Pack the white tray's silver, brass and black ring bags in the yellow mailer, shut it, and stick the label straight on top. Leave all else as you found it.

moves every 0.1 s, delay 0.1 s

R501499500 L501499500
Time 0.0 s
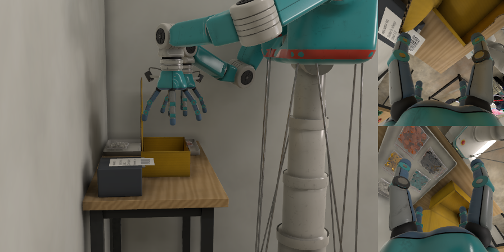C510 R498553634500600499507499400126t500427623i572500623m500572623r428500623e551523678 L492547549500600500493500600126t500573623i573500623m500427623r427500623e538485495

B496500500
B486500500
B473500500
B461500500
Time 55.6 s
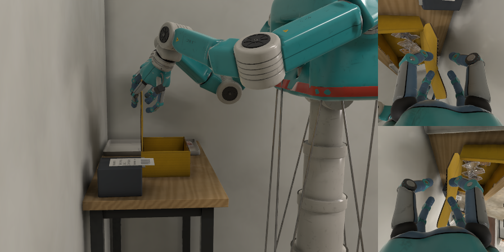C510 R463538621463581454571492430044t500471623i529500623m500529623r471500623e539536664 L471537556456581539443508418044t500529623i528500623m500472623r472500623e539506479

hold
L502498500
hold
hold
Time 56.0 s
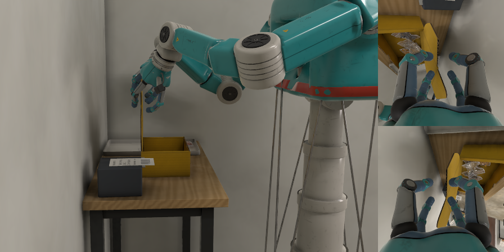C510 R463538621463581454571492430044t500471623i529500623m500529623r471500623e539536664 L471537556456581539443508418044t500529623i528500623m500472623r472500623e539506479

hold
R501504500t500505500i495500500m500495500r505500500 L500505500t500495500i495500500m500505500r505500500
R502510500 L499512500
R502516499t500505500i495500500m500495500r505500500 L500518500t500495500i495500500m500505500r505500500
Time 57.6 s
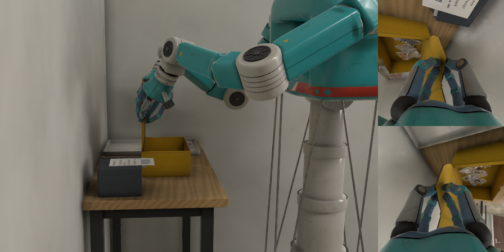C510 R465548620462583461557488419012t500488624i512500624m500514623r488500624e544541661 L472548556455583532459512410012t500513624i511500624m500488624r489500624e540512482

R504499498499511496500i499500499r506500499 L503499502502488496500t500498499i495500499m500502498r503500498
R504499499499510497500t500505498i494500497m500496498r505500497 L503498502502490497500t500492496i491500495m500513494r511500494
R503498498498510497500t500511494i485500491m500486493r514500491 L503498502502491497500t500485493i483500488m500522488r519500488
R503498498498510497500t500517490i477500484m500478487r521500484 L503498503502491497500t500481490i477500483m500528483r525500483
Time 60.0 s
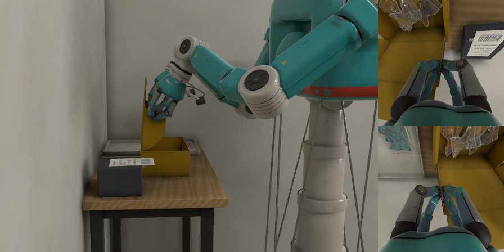C510 R474549614451585480454455424005t500491621i507500623m500510621r493500623e555548637 L479549563448584511560546434004t500509621i506500622m500492623r492500623e545524500

R514505495493508511500 L513505507505492512500
R516507496495504513500 L515508506504496513500
R516509497496501514500t500511493 L516510505502499515500
R516510498497500514500 L516511505500500515500
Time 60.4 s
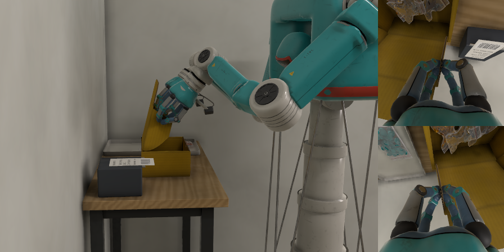C510 R479551614435573479455441433005t500492621i507500623m500510621r493500623e570552633 L484551565432573509557559443004t500509621i506500622m500492623r492500623e551531500

R515510498498499514500 L514511504499501513500
R513510499500496513500 L512511503497504511500
R510509500503494510500 L511510502495506510500
R507506500505493507500 L507508501494506506500
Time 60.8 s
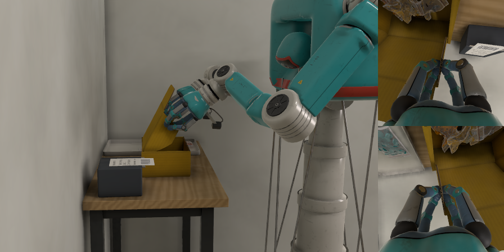C510 R484555614423559478468433433005t500492621i507500623m500510621r493500623e588555637 L489555565420560508544567440004t500509621i506500622m500492623r492500623e558537496

R504503500506493504500 L504504500493506502500
Rr524500483 L502502500495505500500t500489493i477499483m499523484r524499483
R501501499502498500500
hold
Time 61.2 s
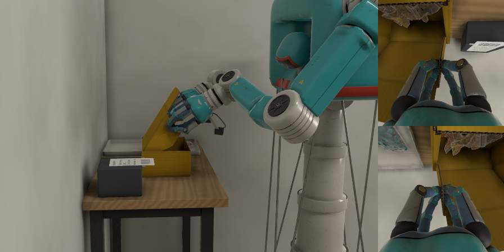C510 R485556615421557477475436427004t500492621i508500623m500510621r493500623e592555642 L491556565418557508538564433003t500508621i507500623m500492623r492500623e559537494

Rt500509495i476501482r524501482
Lt500490494i476499482m499523484r524499483
Li476499483m499523484r524499483e494494496
Li476499483m499523484r524499483e488488493
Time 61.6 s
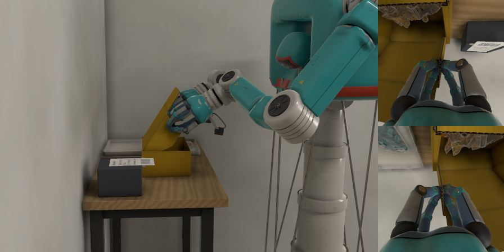C510 R485556615421557477475436427004t500492621i508500623m500510621r493500623e592555641 L491556565418557508538564433003t500508621i507500623m500492623r492500623e559537494

Lt500492496i479499486m499520487r521499486e486486493
Lt500496498i491499495m500509495r509499495
L502500500t500501500i501500500m500499500r499500500
L503500500t500502500i502500500m500498500r498500500e503503499
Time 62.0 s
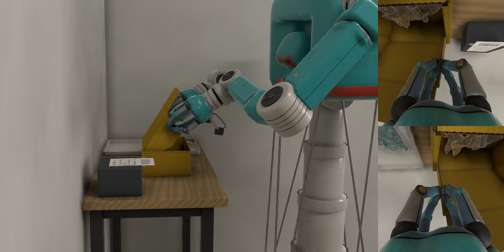C510 R485557615421557477475436427004t500492621i508500623m500510621r493500623e592555641 L491556565418557508538564433004t500509621i507500623m500492623r492500623e555533492

Ri475501482m499483489r525501482 L503499500t500503500i503500500m500497500r497500500
L505497500t500504499i504500499m500497499r496500500
L508493500t500512500i514500499m500487499r487500500
L515488501t500513501i514500500m500488500r485500500
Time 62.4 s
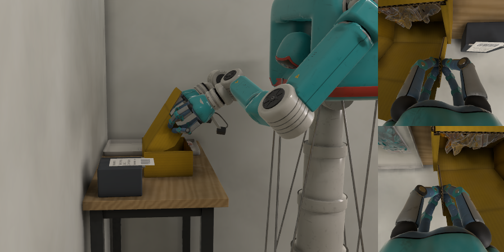C510 R485557614421557477476436427004t500492621i507500623m500510621r493500622e592555641 L493556565418557509537564433011t500513621i511500623m500488623r488500623e555534492

Ri475501481m499483489r525501482 L522483503t500508501i511500500r489500500
L523482504507497500500t500503501i505500500r495500500
L521485505516494500500i501500500
L519488505521492500500r501500500
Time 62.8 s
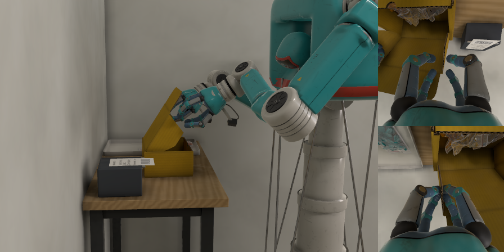C510 R485557614421557477476436427004t500492621i507500623m500509621r493500622e592555641 L500550566418557510538566435032t500523622i523500623m500478623r477500623e557535492

L519487506523492501500
L519487508525491501500e523516505
L517486509525491500500
Ri475501480m499483489r525501481 L513486509524492498500
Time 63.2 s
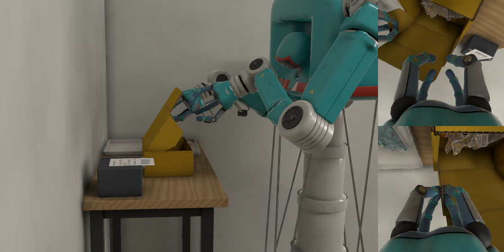C510 R485557614421557477476436427004t500492621i507500623m500509621r493500622e592555642 L508545569416552518544583466033t500523623i523500623m500477623r477500623e567542493

Rt500508495i475501480m499483489r525501481 L509485509524493496500
Ri475501480m499484489r525501481 L505485510523494492500
Ri475501480m499484489r525501481 L501485510523496489500
Ri475501480m499484489r525501481 L498485510522497487500e505503515
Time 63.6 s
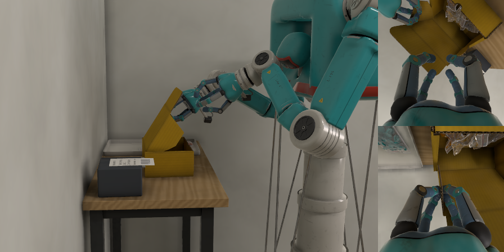C510 R485557614421557477476436427004t500492621i507500623m500509621r493500622e592555642 L512538574418550528554584506033t500523623i523500623m500477623r477500623e575547499

Ri475501481m499484490r525501482 L497485510522497487500e503501516
Ri475501481m499484490r525501482 L496484512522497487500e503502518
Ri475501480m499484490r525501481 L495484512522497487500
Ri475501480m499484490r525501481 L493485512523497487500
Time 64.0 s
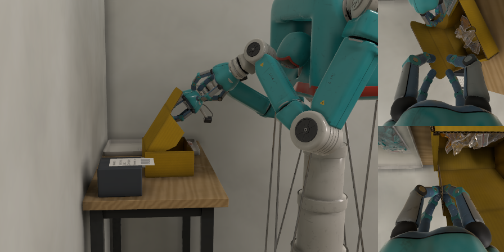C510 R485557614421557477476436427004t500492621i507500623m500509621r493500622e592555642 L511532578427554542568565534033t500523623i523500623m500477623r477500623e577548506

Ri475501480m499484490r525501481 L492487512523497488500e501499515
Rt500508496i474501480m499484490r525501481 L489490513521496486500e494496512
Ri474501480m499484490r525501481 L486492514519496484500e485492508
Ri474501480m499484490r525501481 L484495516517497483500e479490503
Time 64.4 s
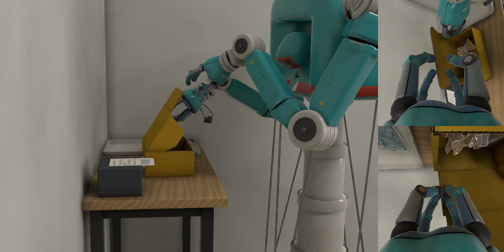C510 R485557614421557477476436427004t500492621i507500623m500509621r493500622e592555642 L507527584435552556576535555033t500523623i523500623m500477623r477500623e577548513

Ri474501480m499484490r525501481 L483498515516497483500e477489499
Ri474501480m499484490r525501481 L486499512512497486500e481490496
Ri474501480m499484490r525501481 L490499508508498491500e489493498
Ri474502480m499484490r525502481 L495499504505499496500e496498500
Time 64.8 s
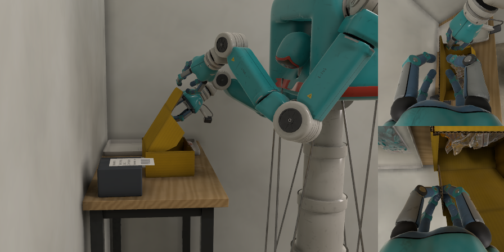C510 R485557614421557477476436427004t500492622i507500623m500509621r493500622e592555642 L500527590444553564578506563033t500523623i523500623m500477623r477500623e568543514

Ri474502480m499484490r525502481
Ri474502480m499484490r525502481
Ri474502479m498484490r525502480
Ri474502479m498484490r525502480 L500500500t500499500i498500500m500503500r502500500
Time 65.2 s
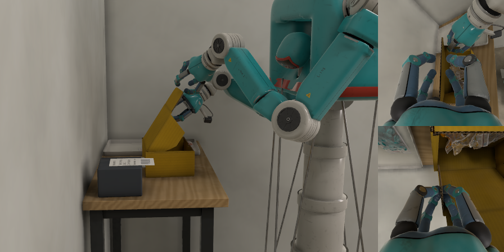C510 R485557614421557477476436427004t500492622i507500623m500509621r493500622e592555642 L499527591445552565578502563033t500523623i523500623m500477623r477500623e567543514

Ri474502479m498484490r525502480 L497504500500499499500t500496500i496500500m500505500r504500500
Ri474502480m498484491r525502481 L492509500i496500500m500505500
Ri474502480m498484491r525502481 L489513499500498499500t500496500i496500500m500505500r504500500
Ri474502480m498484491r525502481 L489515499500497498500t500496500i496500500m500505500r504500500
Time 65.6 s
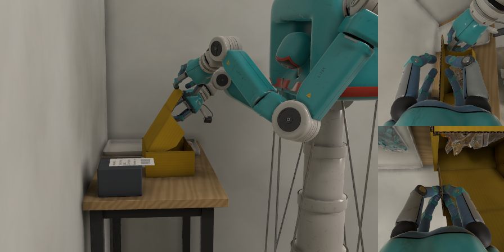C510 R485557614421557477476436427004t500492622i507500623m500509621r493500622e592555642 L497530591445553565577501564026t500520623i520500623m500481623r480500623e567543514

Ri474502480m498484490r525502481 L492512499i496500500m500505500r504500500
Ri474502480m498484490r525502481 L496506500t500496500i495500500m500505499r504500500
Ri474502480m498484490r525502481 Lt500496500i495500500m500506499r505500500
Ri474502480m498484490r525502481 L500499500500499500500i495500500m500505500r505500500
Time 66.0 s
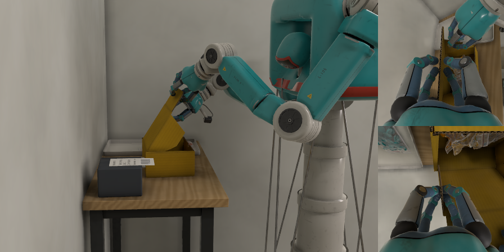C510 R485557614421557477476436427004t500492622i507500623m500509621r493500622e592555642 L494534590445554564575500566016t500515623i515500623m500486623r485500623e567543514

Ri474502479m498484490r525502481 Lt500496500i495500500m500504500r505500500
Ri474502479m498484490r525502481 Lt500496500i495500500m500504500r505500500
Ri474502479m498484490r525502481 Li495500500m500505500r505500500
Rt500506497i479501486m498488493r520501487 Lt500496501i494500500m500501500r503500500
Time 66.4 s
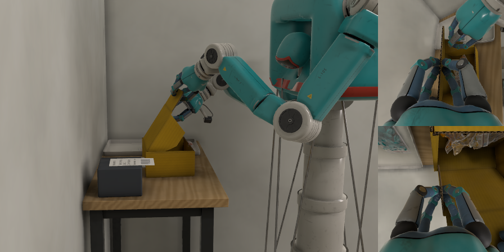C510 R485557614421557477476436427004t500492622i507500623m500509621r493500622e592555642 L494534590444554563575500567008t500511623i510500624m500490623r489500624e568543514

R501500501t500502499i492501496m499496498r507501496 Lt500498499i495500498m500505498r505500498
R501499501t500499500i501500500m500501500r499500500 Lt500492495i487500491m500514491r514500491
R502499501t500498500i502500500m500502500r498500500 Lt500487490i479500484m500522484r522500484
R503498502t500497500i503500500m500503500r497500500 Lt500485490i477500483m500524483r524500483
R507494502t500496500i504500499m500504500r496500500 Lm500522484
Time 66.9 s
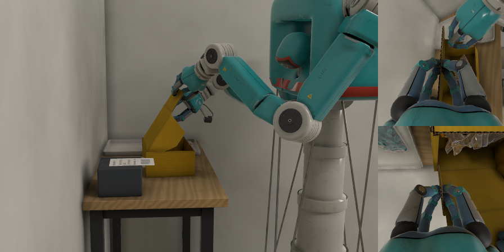C510 R486557614421557477476436427008t500490622i509500624m500511622r492500623e592555642 L494534591444554563575500566003t500509622i508500623m500492623r491500623e568543514

R511491503t500488500i513500499m500511500r486500500 Lt500487492m500522485
R516487507t500490501i514500499m500512501r488500501
R519487514499502501500i510500500m500508501e519498503
R512495528496505502500i504500501m500502501e521497508
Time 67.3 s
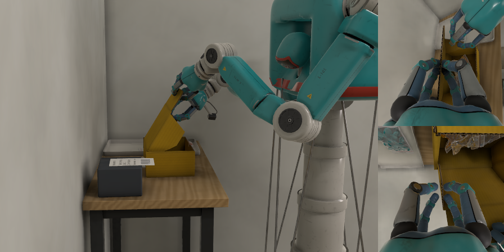C510 R489554616421557477476437427021t500483622i516500623m500517622r485500622e596555643 L494534591444554563575500566002t500508621i507500622m500493622r492500622e568543514

R500507541493509503500
R488512543491512501500i499500500
R479511537488513498500
R470506524483515494500
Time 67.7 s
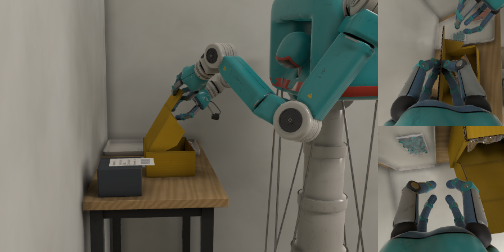C510 R491555631417553481469430436030t500478623i522500623m500522623r478500623e602554647 L494534590444554563575500566002t500508621i507500622m500493622r492500622e568543514

R464503513479517489500
R460501504477517486500
R458501500477516486500
R460500496477517486500
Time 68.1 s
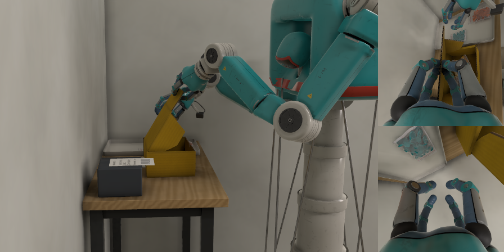C510 R476558638421560484447422468030t500478623i522500623m500521623r478500623e584555641 L494534590444554563575500566002t500508621i507500622m500493622r492500622e568543514

R463499492477516485500
R469499485478510482500
R476499480479504479500
R481498475480501478500
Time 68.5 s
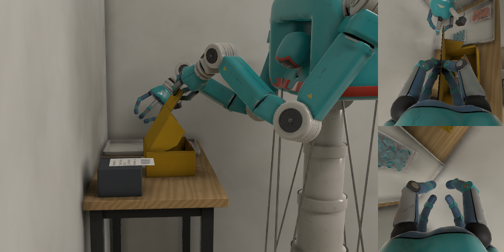C510 R460559634433571476426433507030t500478623i522500623m500521623r478500623e561550634 L494534590444554563575500566002t500508621i507500622m500493622r492500622e568543514

R485498470480499477500
R488498467479498477500
R490499466479498477500
R493501463480497478500
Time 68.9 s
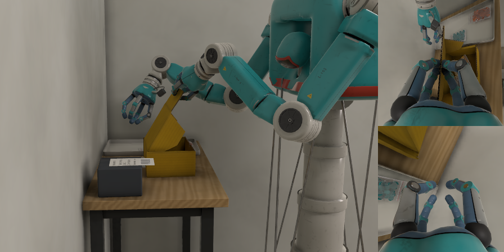C510 R454559621459578453409466522030t500478623i522500623m500521623r478500623e542540631 L494534590444554563575500566002t500508621i507500622m500493622r492500622e568543514

R497504460481496480500
R504507456482494483500
R510510453482493485500
R513511452483493487500
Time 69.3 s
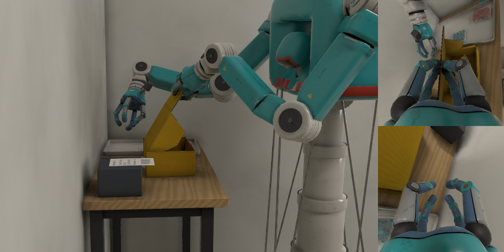C510 R453560606483571432403498522030t500478623i522500623m500521623r478500623e532531629 L494534590444554563575500566002t500508621i507500622m500493622r492500622e568543514

R512510456485493489500
R510508466489495492500
R507505478493497494500
R504502489496498497500
